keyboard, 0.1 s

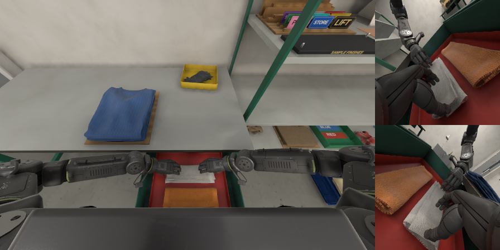R 101 640 171, -19 98 6, -98 -19 -2, 56, tips 12 5 105, 17 73 105, 3 74 105, -10 73 102, -23 73 92. L -78 640 164, 19 98 7, -98 19 1, 56, tips 12 -5 105, 17 -74 105, 3 -74 105, -11 -73 102, -23 -74 92. Base. Head 0 54. Camera 685, 0 82 58, 100 0 0

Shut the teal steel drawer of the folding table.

R> d1 l1 x1 L> a1 x1
